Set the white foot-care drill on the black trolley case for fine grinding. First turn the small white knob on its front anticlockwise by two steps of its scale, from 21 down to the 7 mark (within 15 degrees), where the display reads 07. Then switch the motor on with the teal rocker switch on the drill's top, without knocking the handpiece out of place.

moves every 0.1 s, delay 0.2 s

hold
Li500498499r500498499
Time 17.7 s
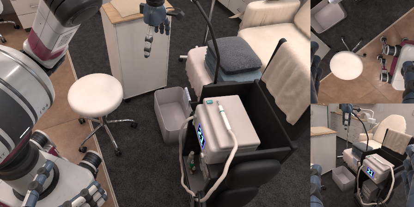C551 R461618295550507586585476452126t500425645i523574647m500574647r477574647e365612200 L504630429500600500463500407126t500576645i523426647m500426647r477426647e462556364

Li500490495r500490495
Li500486493r500486493
Li500480489r500480489
Li500485491r500485491
L500500500i500487491r500487491
Li500491493r500491493
hold
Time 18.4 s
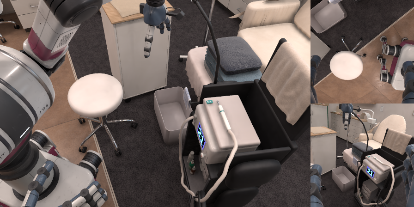C551 R461618295550507586585476452126t500425645i523574647m500574647r477574647e365612200 L504630429500600500463500407126t500576645i523406636m500426647r477406636e462556364

Lt500499500i500497497m500501500r500497497
L502506496500502499500t500491500m500509500
L504514490500506499500t500488500m500512500
L508526482501511497500t500489500m500511500
L511536476503514494500t500491499m500511499e493501490
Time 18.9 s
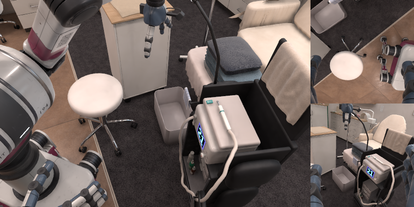C551 R461618295550507586585476452126t500425645i523574647m500574647r477574647e366612200 L505631429501600500463500407126t500573645i523399631m500429647r477399631e462556364

L512541473504516492500t500493500m500511500e486492497
L511541471505516491500t500494500m500511500e485490501
L510540472506515490500t500494500m500512500e487490505
L511538473507515489500t500493500m500512500e491491508
L511536474507514488500t500492499m500512500
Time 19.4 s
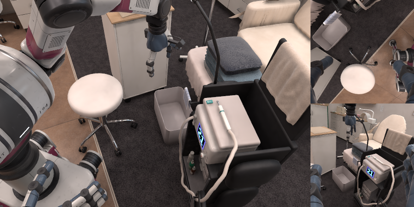C551 R461618295550507586585476453126t500425645i523574647m500574647r477574647e366612200 L510649417511599504442510419094t500559645i523401632m500447647r477401632e458555361

L510535475508513488500t500491499m500512500
L509533478508512488500t500491500m500511500
L507531481509511490500t500491500m500505500
L505528482509510490500t500491500m500504500e525493587
L507527481510510489500t500491500e535510577
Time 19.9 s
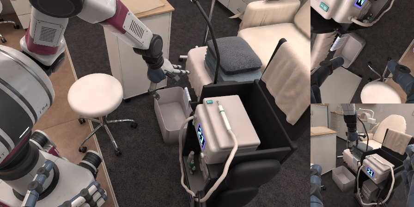C551 R461618294550507586585476452126t500425645i523574647m500574647r477574647e366612200 L516668404532594513428533439067t500549645i523401632m500465647r477401632e457551369

L511527477509511487500t500489500e541526545
L510528479510510487500t500496500i500497497m500508499r500497497e542534511
L509528480511510487500t500499500m500501500e539536487
L508528482512510488500t500498500m500503500e535540472
L507528482512509488500t500496500i500496496m500497500r500496496
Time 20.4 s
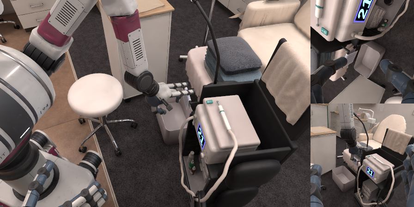C551 R461618295550507586585476452126t500425645i523574647m500574647r477574647e366612200 L521682394552583522427556461050t500537645i523401632m500470647r477401632e474557395

L507527482512509488500i500496496r500496496
L506526483513509489500
L506526484513509489500t500498500
L506525484513509489500
L506524484514509489500i500496496r500496496
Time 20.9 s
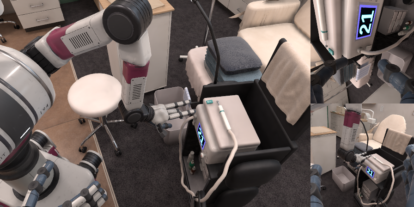C551 R461618295550507586585476452126t500425645i523574647m500574647r477574647e366612200 L525696385571564528436576487047t500534645i523402633m500469646r477402633e488579376

L506524485514509490500e502550470
L506524486514508490500e500549475
L506523486514508490500e497549477
L505523485515509490500i500496496r500496496e497548483
L505522486515509491500e498547491
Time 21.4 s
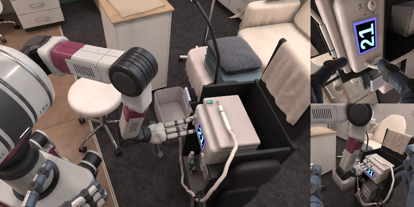C551 R461618295550507586585476452126t500425645i523574647m500574647r477574647e365612200 L529708377586542529452586516047t500533645i523402633m500469646r477402633e490605357

L505521488515508491500i500494494e496545492
L506521488515508491500e495545495
L506521487515508491500r500496496e494544498
L505520488515508491500i500496496e490542498
L505520488515508491500
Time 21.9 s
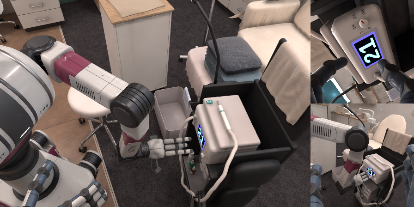C551 R461618295550507586585476452126t500425645i523574647m500574647r477574647e366612200 L532719370595520525470584546047t500533645i523401633m500469646r477402634e489629351

L505518489514508492500
L503514492510506495500r500496496
L502508495506503497500
Li500496496
L500501499501501500500
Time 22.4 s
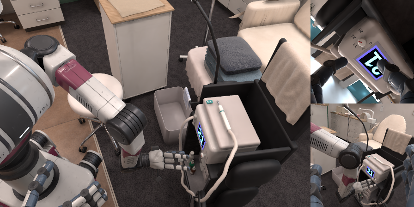C551 R461618295550507586585476452126t500425645i523574647m500574647r477574647e366612200 L535728364599501515489572568047t500533645i523402633m500469646r477403634e483648350

L500500500r500496497
hold
Lt500498500m500501500r500495495
L508500501t500494500m500505500
L518501502
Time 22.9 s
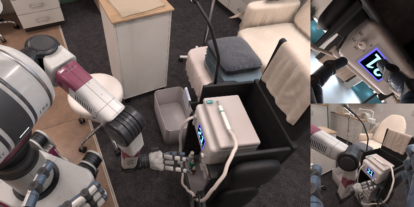C551 R461618295550507586585476452126t500425645i523574647m500574647r477574647e366612200 L535729363599500513491571570047t500533645i523402633m500469646r477402633e482650349

L528502503t500494499m500505500
L533502504t500494499m500505500
L532501504t500494500m500504500
L526501503m500504500
L518501502t500496500m500504500
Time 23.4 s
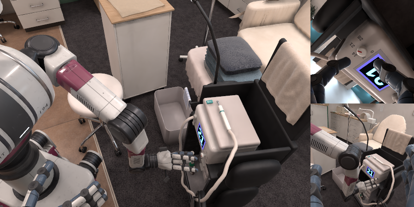C551 R461618295550507586585476452126t500425645i523574647m500574647r477574647e365612200 L545729365599500513491571570034t500527645i523402633m500475646r477402633e484650353

L511500501t500495500m500504500
L506500501t500495500m500504500
Lt500495500m500504500
Lt500495500m500504500
Lt500499500m500501500
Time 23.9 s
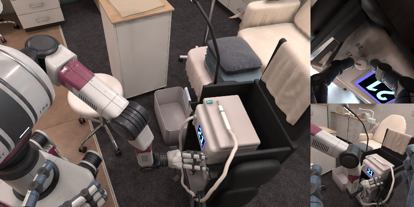C551 R461618295550507586585476452126t500425645i523574647m500574647r477574647e366612200 L554730366599500513491571570022t500520645i523402633m500480646r477402633e485651355

Lt500495498i500497497m500509497r500497497
Lt500491496i500501500m500516494r500500499
Lt500488495i500503503m500520492r500503502
Li500504503r500504503
Lt500488495i500504503m500519492r500504503
Li500504503
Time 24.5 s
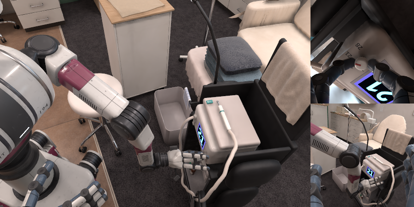C551 R461618295550507586585476452126t500425645i523574647m500574647r477574647e366612200 L555730366599500513491571570016t500517644i523406636m500483646r477407637e485651356

Li500504503r500501500
hold
hold
L499500499491500499500
L499500499481500498500
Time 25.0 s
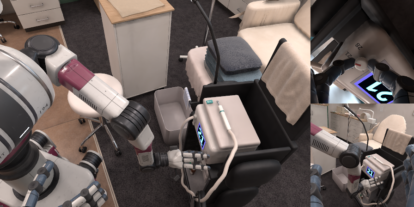C551 R461618295550507586585476452126t500425645i523574647m500574647r477574647e366612200 L555730366599500513491571570016t500517644i523411640m500483646r477414642e485651356

L499500500468500496500
L499500500458500495500
L500500500453500494500
L499500500451500494500
L499500500451500494500
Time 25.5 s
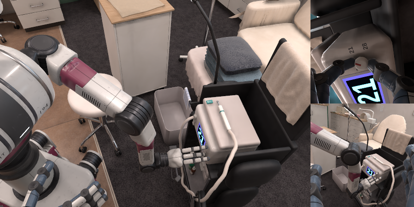C551 R461618295550507586585476452126t500425645i523574647m500574647r477574647e365612200 L555730366599500513496596527016t500517644i523411640m500483646r477416643e488651359

L499499500452500494500
L499499500452500494500
L499499500451500494500
L499500501451500493500
L499500501453500493500
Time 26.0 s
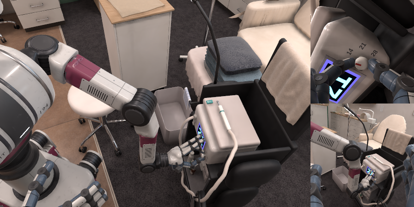C551 R461618295550507586585476452126t500425645i523574647m500574647r477574647e365612200 L555730366599501514507582444016t500517644i523411640m500483646r477416643e492651369

L499499501461501495500
L500499501470501496500
L499500501483500498500
L499500501
hold
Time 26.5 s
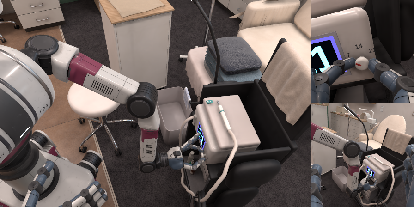C551 R461618295550507586585476452126t500425645i523574647m500574647r477574647e365612200 L555730365599500513512526404016t500517644i523411640m500484646r477416643e494652378

hold
Lt500494498m500509497r500498499
L498500501t500499500m500501500r500499500
L496500501t500501500m500499500
L494500500t500502500m500497500
L490499499t500503499m500496499r500501500
L487498499t500508500i500496497m500492500r500495497
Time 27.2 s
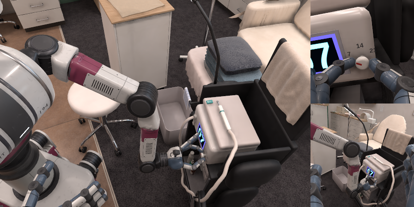C551 R461618295550507586585476452126t500425645i523574647m500574647r477574647e366612200 L554730366599501513512524404019t500519645i523411640m500482647r477415643e494653378

L484492502503501502500t500516500i500494495m500484500r500488492
L483484507506503504500t500523500i500495496m500478500
L483473514509505507500t500528500i500489492m500473500
L484466519512506509500t500524500i500490492m500478500r500495496
L488461522514507510500i500492494r500495496
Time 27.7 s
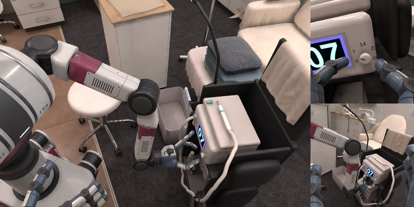C551 R461618295550507586585476453126t500425645i523574647m500574647r477574647e366612200 L547727366599503511510529405047t500532645i523410639m500468646r477407637e496648379

L491461522515507511500e508440507
L495461523514507511500i500496497r500496496
L498462523514507511500i500496496r500496496
L502463523514507511500i500496496
L504464523514506511500
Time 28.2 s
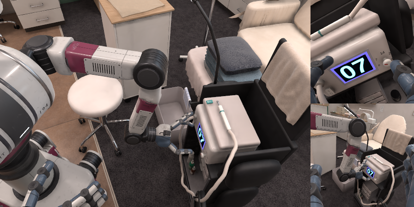C551 R461618295550507586585476453126t500425645i523574647m500574647r477574647e366612200 L540708377598521501490550414091t500555645i523401633m500446647r477401632e501619384

L507465524514506511500
L511467524514507511500
L515469524514507511500
L519471524514506511500
L524474524514506511500
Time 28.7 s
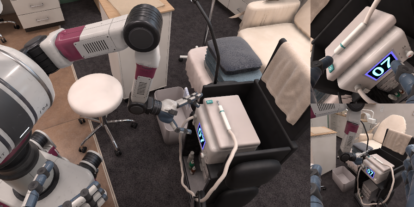C551 R461618295550507586585476453126t500425645i523574647m500574647r477574647e366612200 L543690389591540496469565431092t500556645i523401633m500446647r477402633e495587389

L528477525514506511500
L532483526514507512500e486481502
L535487525514507512500e492489505
L537493525515506511500e499498509
L536497526514506511500e504504516
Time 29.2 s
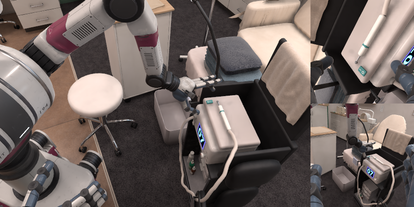C551 R461618295550507586585476453126t500425645i523574647m500574647r477574647e366612200 L555678402581558497447571453092t500556645i523401633m500446647r477402633e485569392

L534503526514507512500
L531505524513506511500
L521505519511505508500
L512504513507503505500
L506502506504501503500
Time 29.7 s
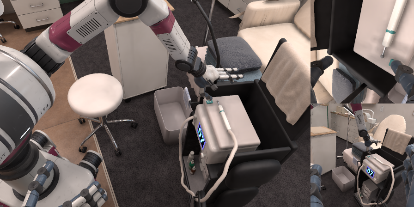C551 R461618295550507586585476452126t500425645i523574647m500574647r477574647e365612200 L573678415567574505429567479092t500556645i523401633m500446647r477402633e487572401

L502501502
hold
hold
L500505499
L500511498
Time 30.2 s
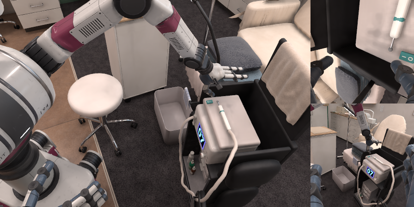C551 R461618295550507586585476452126t500425645i523574647m500574647r477574647e366612200 L577679419563577508424564485092t500556645i523401633m500446647r477402633e488574404

L500515498
L500515499
L500513499
L500510500
L500507500
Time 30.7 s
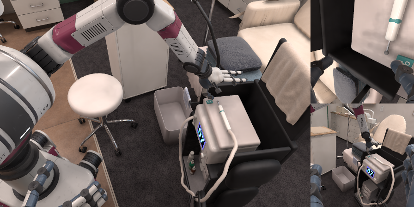C551 R461618295550507586585476452126t500425645i523574647m500574647r477574647e366612200 L577684418563577509425564485092t500556645i523401633m500446647r477402633e491578401

L500505500
L500504500
hold
hold
L500494500t500512499m500492500
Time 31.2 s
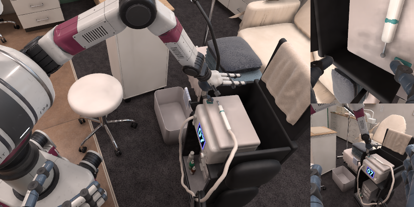C551 R461618295550507586585476452126t500425645i523574647m500574647r477574647e366612200 L576687418563577509424564485090t500554645i523401633m500446647r477402633e492580401

L497485500t500523498m500483500
L489471499t500523498m500482500
L479463497t500513500
L470463496m500495500
L464469495t500500501
L460474495
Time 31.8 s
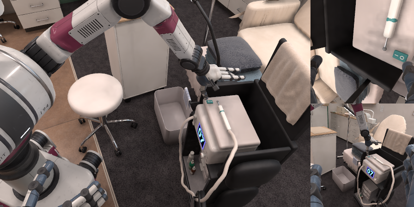C551 R461618295550507586585476453126t500425645i523574647m500574647r477574647e366612200 L572677417564577508425564485126t500576644i523401633m500427647r477402633e486571401

L459478495t500499500
L465484496
L475490497
L487496498
hold
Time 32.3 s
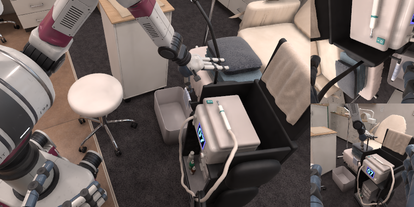C551 R461618295550507586585476453126t500425645i523574647m500574647r477574647e366612200 L553664415564576509425565485126t500575645i523401633m500426647r477402633e471555396

hold
hold
hold
hold
hold
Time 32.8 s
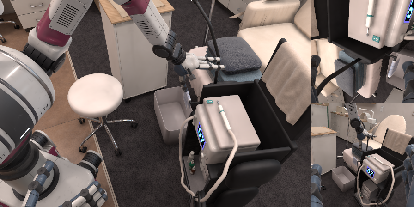C551 R461618295550507586585476453126t500425645i523574647m500574647r477574647e366612200 L549663414564577508425564485126t500575645i523401633m500426647r477402633e469553395

hold
hold
hold
hold
